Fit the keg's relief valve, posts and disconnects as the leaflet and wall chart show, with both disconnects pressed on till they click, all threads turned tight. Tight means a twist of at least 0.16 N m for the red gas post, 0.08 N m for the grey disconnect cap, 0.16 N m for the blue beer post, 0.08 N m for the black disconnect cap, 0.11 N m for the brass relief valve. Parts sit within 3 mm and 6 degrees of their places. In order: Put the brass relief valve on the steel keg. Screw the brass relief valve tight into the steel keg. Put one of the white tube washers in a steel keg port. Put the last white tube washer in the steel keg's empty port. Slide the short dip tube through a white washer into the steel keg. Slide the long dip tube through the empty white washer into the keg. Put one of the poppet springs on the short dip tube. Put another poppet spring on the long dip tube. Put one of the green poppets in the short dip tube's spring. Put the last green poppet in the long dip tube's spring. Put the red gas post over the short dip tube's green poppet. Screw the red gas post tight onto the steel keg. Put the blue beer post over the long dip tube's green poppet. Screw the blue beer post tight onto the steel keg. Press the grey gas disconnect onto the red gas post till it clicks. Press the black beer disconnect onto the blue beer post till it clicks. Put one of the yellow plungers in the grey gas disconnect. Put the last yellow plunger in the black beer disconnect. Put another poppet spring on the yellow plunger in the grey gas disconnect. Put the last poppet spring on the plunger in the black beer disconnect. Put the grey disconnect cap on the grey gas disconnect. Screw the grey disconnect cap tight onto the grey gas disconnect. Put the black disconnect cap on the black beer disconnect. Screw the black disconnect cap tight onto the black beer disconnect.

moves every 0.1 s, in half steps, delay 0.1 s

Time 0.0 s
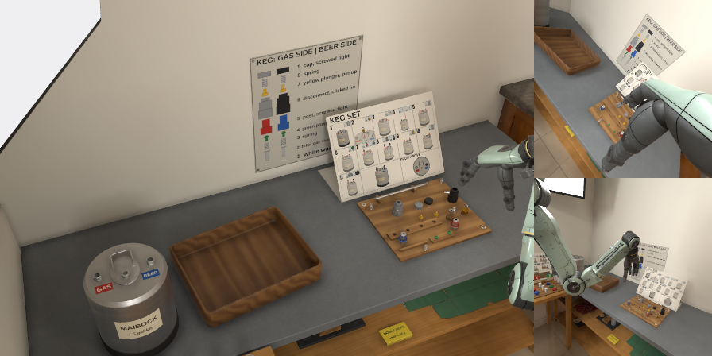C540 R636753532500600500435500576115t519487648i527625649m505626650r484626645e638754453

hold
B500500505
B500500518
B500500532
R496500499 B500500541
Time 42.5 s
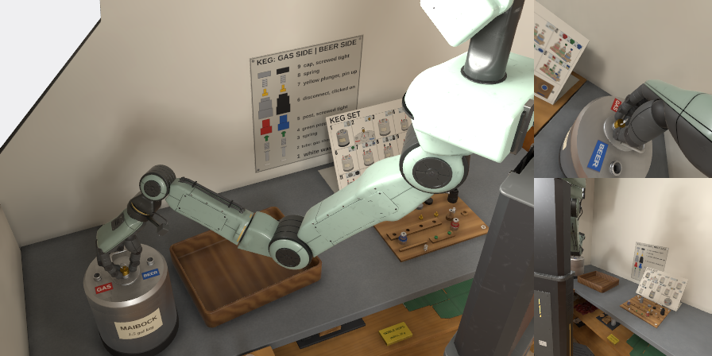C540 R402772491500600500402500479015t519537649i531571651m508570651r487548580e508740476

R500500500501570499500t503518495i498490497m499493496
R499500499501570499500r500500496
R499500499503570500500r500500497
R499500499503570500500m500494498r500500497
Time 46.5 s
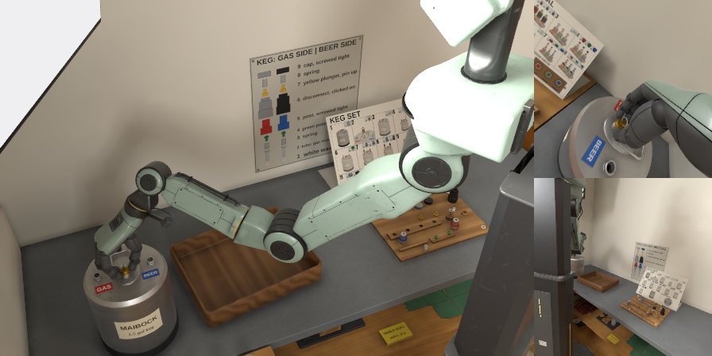C540 R402772491500600501411500455018t519537649i530574650m508573650r487548579e505736480

Ri500496500
R501500501499504499500i500496500m500501500
R501500501499528499500t501502500i500500499m500499499
R501502501500554500500t501506499i500499499m500497499r500500498
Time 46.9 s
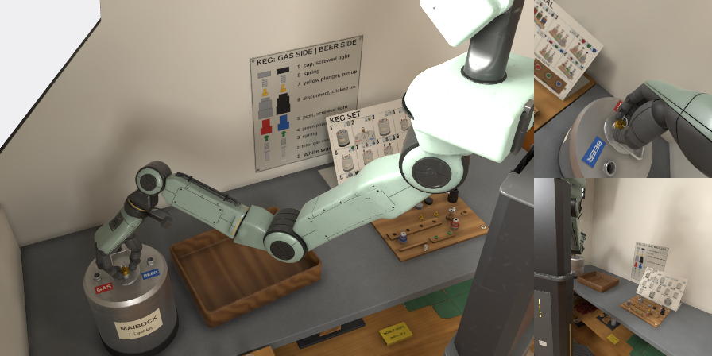C540 R402772491500600500410500456017t519535648i531571650m508571650r487548579e505736480

R501500501501568501500t501509498i499497499m500495498r500500496
R501498499501570501500t501509498i499496499
R499500499501570499500t501509498i499495499m500495498r500500496
R499500499501572499500t501511497i499494498m500494497r500500497
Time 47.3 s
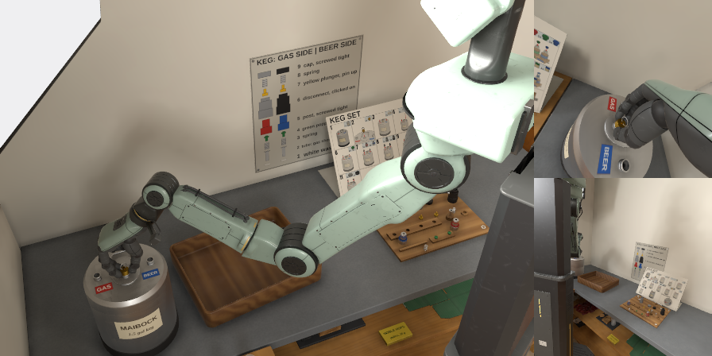C540 R402772491500600499400500502014t519538648i531572650m508570650r487548576e510742473

R500498500503572500500t502511497m500494497r500500497
R500498500503570500500r500501497
R499498499503570500500r500501497
R499498499503572500500m499494498r500501497
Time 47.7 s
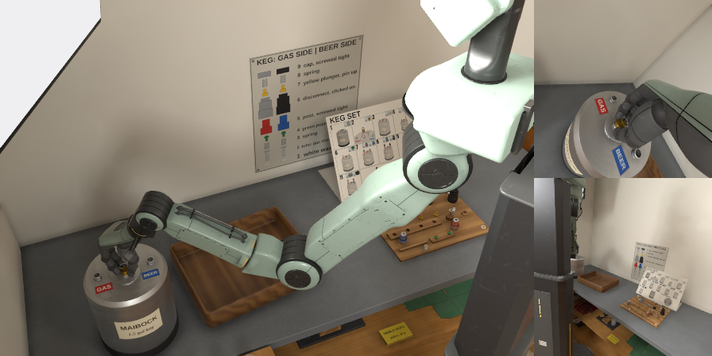C540 R402772491500600499420501560013t519538648i531571649m508569649r487549571e509742464

R499498499501574499500
R499498499501574499500r500501498
R499498499501574499500
R499498499501572499500
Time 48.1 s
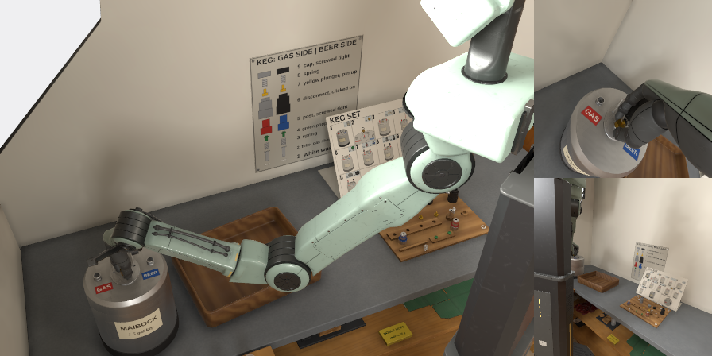C540 R402772491500600499458501591013t519538648i531571649m508569649r487550569e502737460

R497498500501564499500t502512497r500501499
R497498500501556499500
R497498500500550500500
R497498500500542500500t502507498i499497499m500497498
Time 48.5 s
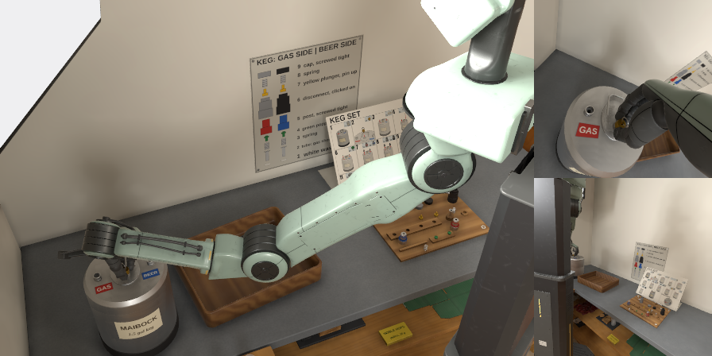C540 R402773491500600500511500599013t518538648i531570649m508569650r487551567e487721458

R499498501499526499500t500501500i500499500m500499500
R499498501499512499500t500499500i500501500m500501500
hold
R499500499500492500500t501500500i500502500m500501500
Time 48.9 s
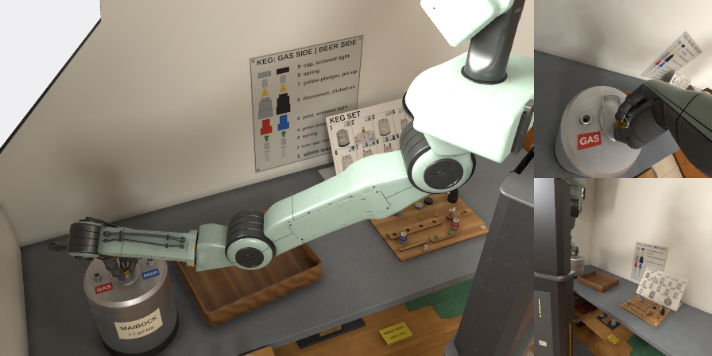C540 R402772491500600500528500596015t518536649i531571649m508570650r487551567e483715458

R499500499500472500500t501499500m500501500
R501500499500456500500t501497500i500504500m500504500
R501500499500450500500t501496500
R500500500500446500500t500498500
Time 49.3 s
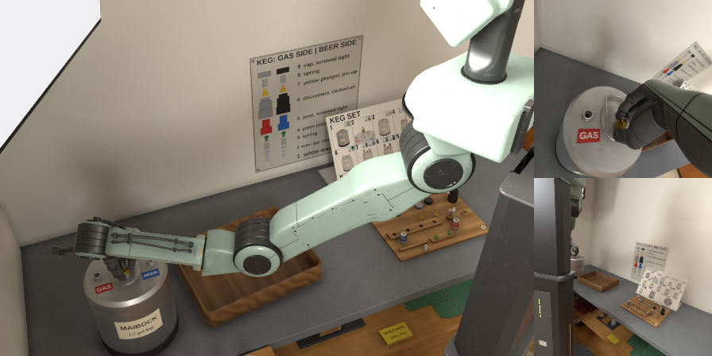C540 R402772491500600500505500600021t518534649i531574649m508573650r487551567e491726458

R500502500500436500500t500501500i500502500m500504500r500498505
R501502501500428500500i500502501r500499506
R501500501499426501500t501501500r500499506
R501500501499428501500i500501500r500499507
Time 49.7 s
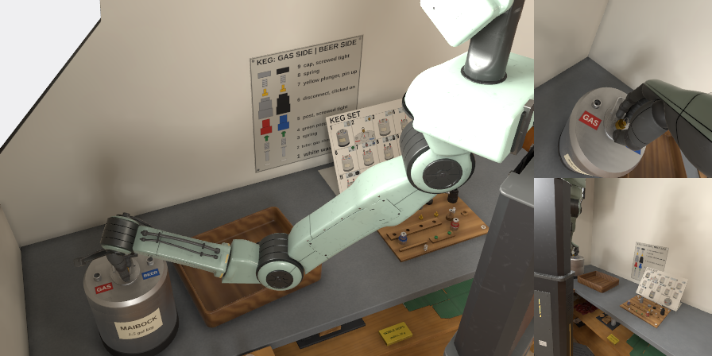C540 R402772491501600500455500589025t519534649i531577650m508578650r487550572e503738461

R501502501499428501500
R500502500499428501500i500501500r500499504
R499500501499430501500
R499500501497430500500r500500501
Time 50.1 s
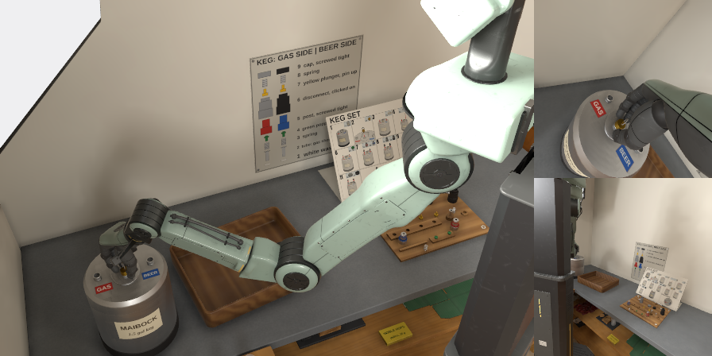C540 R402772491500600501414500552025t520534649i531578650m508578650r487549579e510743466

R500500500497430500500r500500501
R500500500497430500500
R500500503497430500500
R500500503497430500500
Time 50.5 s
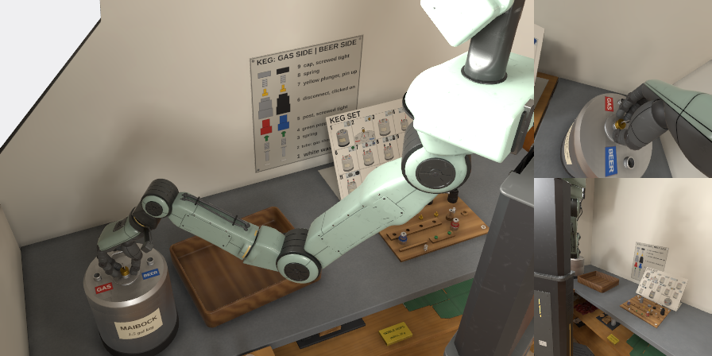C540 R402772491501600501400501500025t520534649i531578650m508578650r487548580e510742474

R500500500497430500500i500499500
R500498500497446500500t500504500i500496500m501496500
R500498500497474500500t500505500i500495500m501495500
R500500500499492499500i500494500m500495500
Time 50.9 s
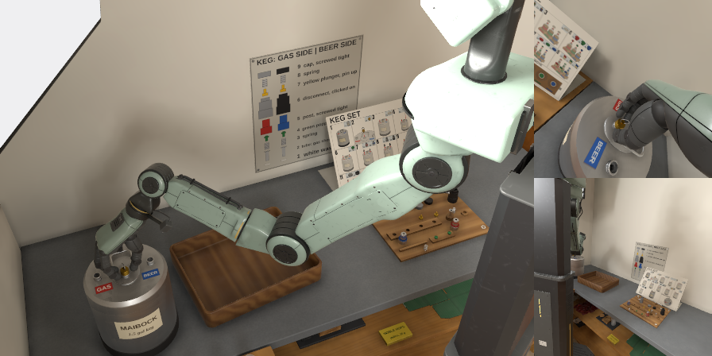C540 R402772491500600501410500456021t520536649i531576650m508576650r487548580e505736480

Rt500499500i500494500m500495500
R500500500499518499500i500494500m500495500
R500502500500548500500i500499500m500495500
R503502500500566500500t500502499i500497499m500499499
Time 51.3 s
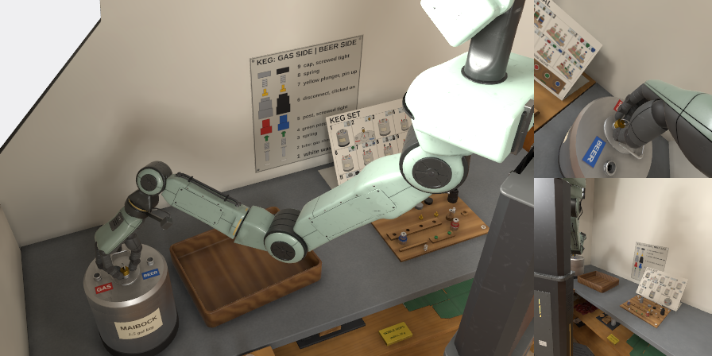C540 R402772491500600500408500460016t519536649i531571651m508571650r487548580e505737479

R503500500500570500500t501508498i499495498m500498498r500500498
R500500500500572500500t501513497i499493498m499495497r500500496
R500500500503572500500t501514496i498492497m499492496
R500498500503570500500t502513497m499492497r500500496
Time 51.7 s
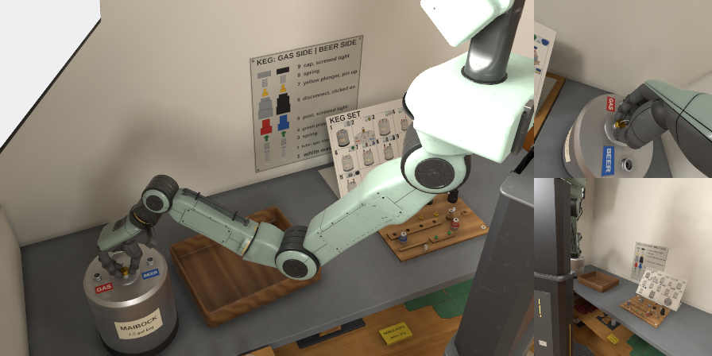C540 R402773491500600499401500511013t519538648i531570650m508571650r487549578e511743472

R500498500503570500500i498492497r500500497
R500498500501572499500r500500497
R500498500501572499500m500494498r500501497
R500498500503572500500
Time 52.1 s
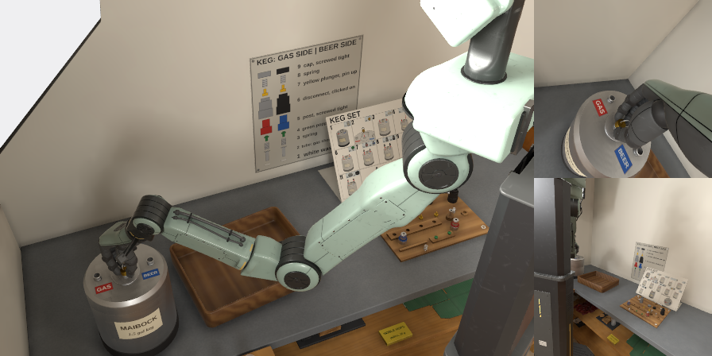C540 R402773491500600499422501562012t519538648i531569650m508569650r487549573e509743465

R500498500503572500500r500501497
R500500500501574499500
R500498500500574500500m500494497r500501497
R500498500500566500500
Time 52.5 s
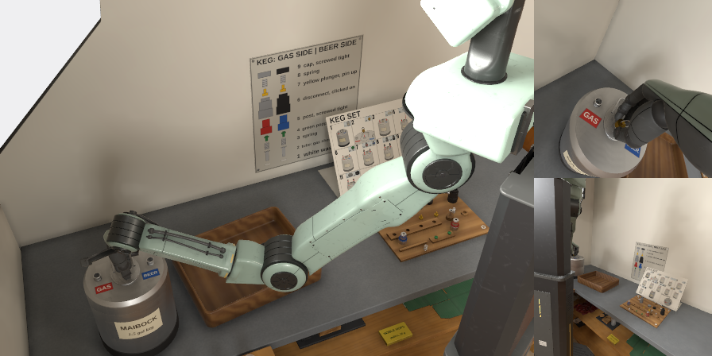C540 R402773491500600500467500595012t519538648i531569650m508569650r487550570e500735459

R500498500501556499500
R499498499500552497500r500501499
R497498500499548499500t501510497i499494498m500496498
R499498501500530500500t501503499i500498499m500498499
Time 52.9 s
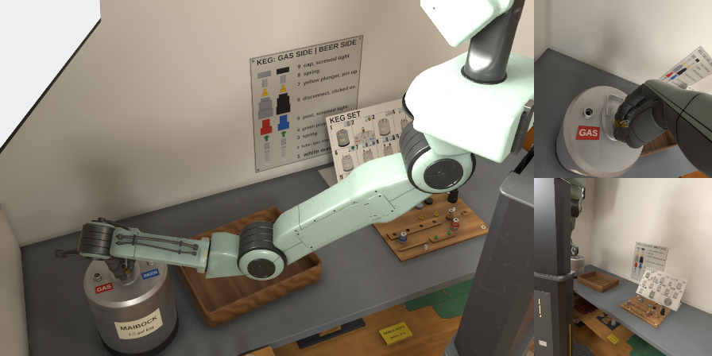C540 R402773491500600500518500598012t519538648i531569650m508570650r487551568e485718458

R500498500500514500500t501500500i500501500m500499500r500499501
Rt501500500m500501500
R500500500500496500500t501499500i500501500
R497500500500478500500t501499500i500501500m500501499
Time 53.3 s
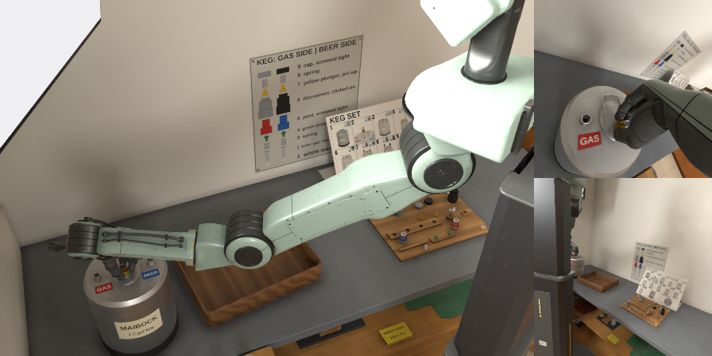C540 R402772491500600500529500596015t518536648i531570650m508571650r487551568e483715458

R500500500500460500500t501497500i500503500m500503500
R501500499500452500500t501495500i500507500m500507500r500499503
R501502499500448500500t500497500m500507500r500499506
R501502501500440500500t500499500m500504500r500498507
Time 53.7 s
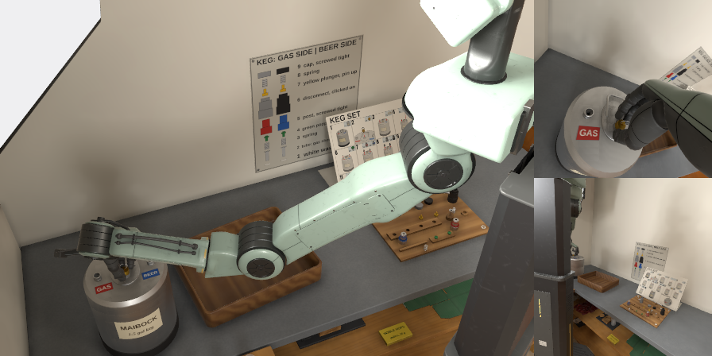C540 R402772491500600500498500600025t519532649i531575650m508576650r487550570e493728458

R501502501499430501500t500502500r500499507
R501500501499426501500i499501500r500500505
R501500501499426501500t500502500r500500503
R500500500499426501500
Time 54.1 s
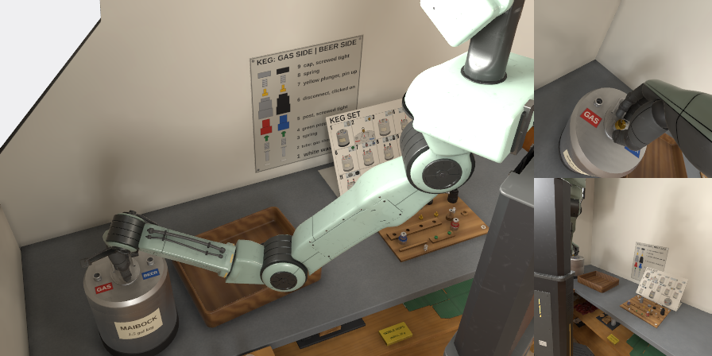C540 R402772491501600500447500585026t519533649i531578650m508579650r487549578e505740462

R500502500499428501500r500500501
R499502501499430501500
R500500503499430501500
R500500503497430500500
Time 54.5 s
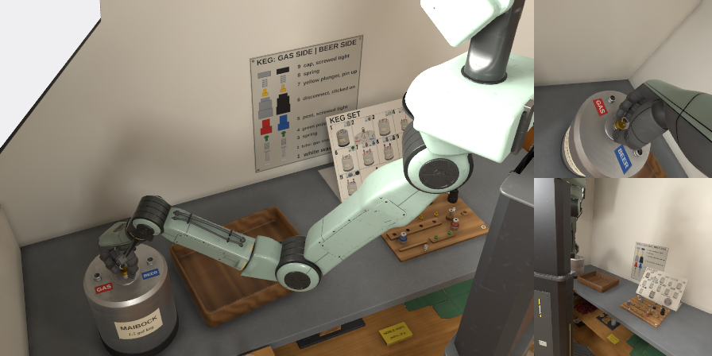C540 R402773491500600501410500543026t519534649i530578650m508579650r487548580e511744468

R500502500497432500500
R500500500497432500500
R500500500497432500500
R499500501497430500500
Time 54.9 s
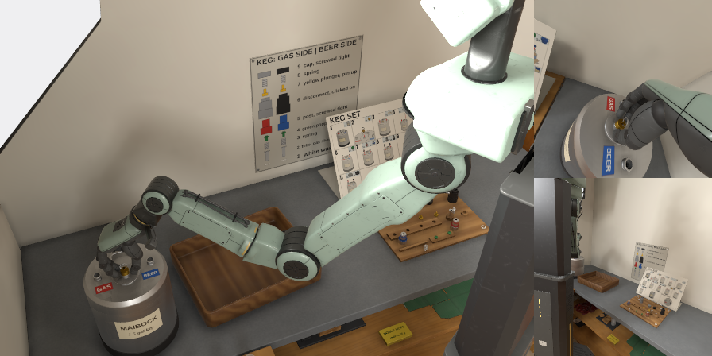C540 R402773491500600501400500498026t519534649i530578650m508579650r487548580e510742473

R500500500497438500500t500502500i500498500m500497500
R500498500497462500500t500504500i500495500m500495500
R500500500499484499500t500504500m500495500
Rt500504500i500495500m500495500
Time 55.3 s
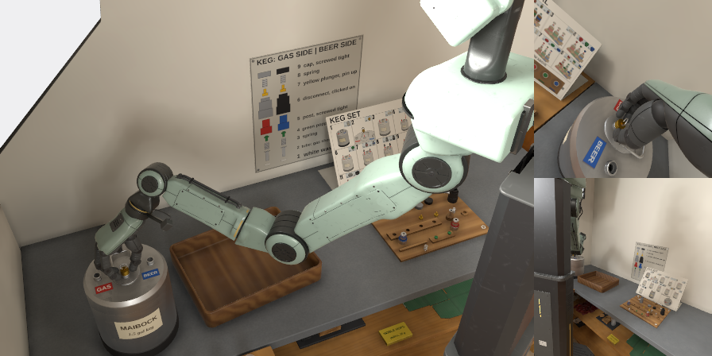C540 R402773491500600500410500456021t520536649i530576650m508576650r487548580e505736480

Rt500499500i500495500m500495500
Ri500495500m500495500
Rt500502499i500499499m500499499
R501500501500510500500t500508498i500497498m500498498r500500499
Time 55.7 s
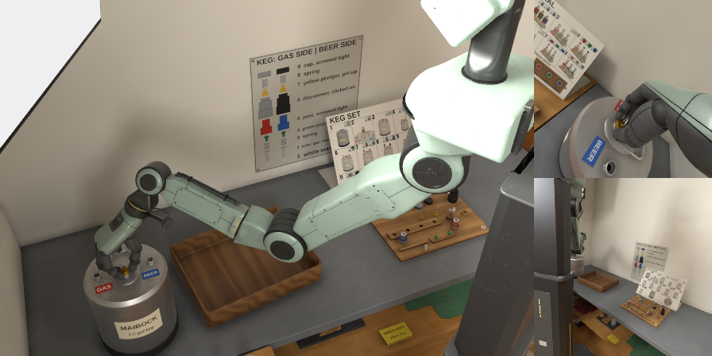C540 R401772491500600500411500455016t520535649i531571650m508570650r487548580e504736480

R501500501500536500500t501513497i499496498m500496497r500500496
R501498501500560500500t501513497i499494498m499495498
R501498499500570500500t501511497r500500496
R499498499500570500500r500500497
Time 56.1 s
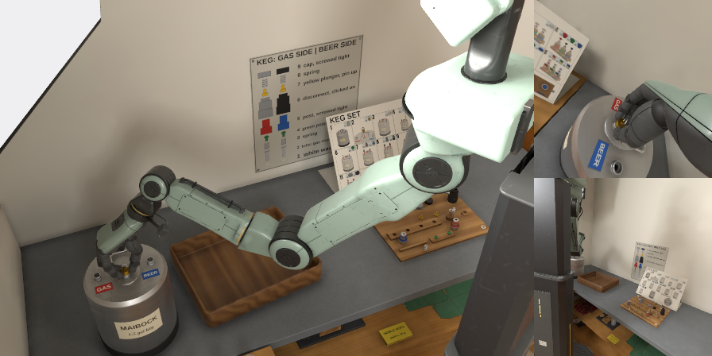C540 R402773491501600500401501486013t519539648i531571650m508570649r487549576e510741474

R499498499501568501500t502509498r500500497
R499498499503568500500r500501497
R499498499503568500500r500501497
R499498499503570500500
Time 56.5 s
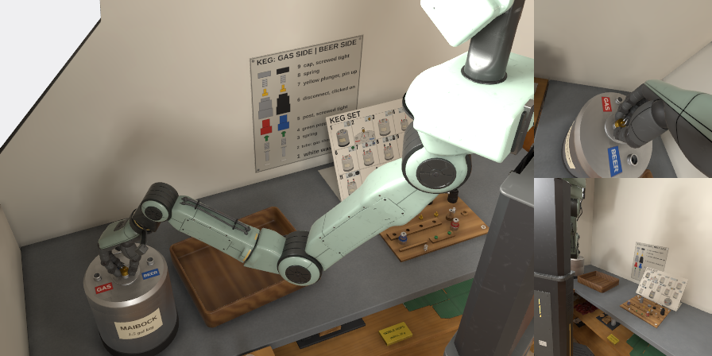C540 R402773491500600499408501538013t519538648i531571650m507569649r487549572e511744467

R500498500501572499500i499495499m501497499r500501497
R497498500501572499500
R497498500501572499500
R499498499501574499500r500501498
